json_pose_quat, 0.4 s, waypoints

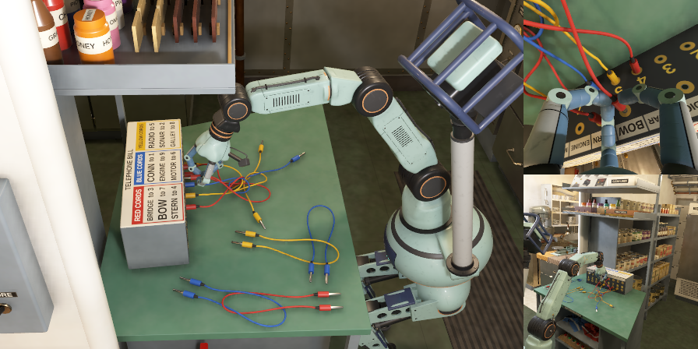R 633 109 97, 39 5 -92, 73 59 34, 6, tips 0 -7 131, 13 11 132, -8 0 130. Base. Camera 521 1277 1112, -4 -76 -65, -100 3 2
{"arm": {"position": [0.633, 0.109, 0.097], "rotation": [0.166, 0.436, 0.877, 0.112], "gripper": 0.006, "thumb": [0.000, -0.007, 0.131], "index": [0.013, 0.011, 0.132], "middle": [-0.008, 0.000, 0.130]}, "base": [0.000, 0.000, 0.000]}

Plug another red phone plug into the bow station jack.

{"arm": {"position": [0.645, 0.109, 0.100], "rotation": [0.272, 0.419, 0.847, 0.181], "gripper": 0.000, "thumb": [0.000, 0.004, 0.123], "index": [-0.004, -0.002, 0.118], "middle": [0.007, -0.004, 0.118]}}
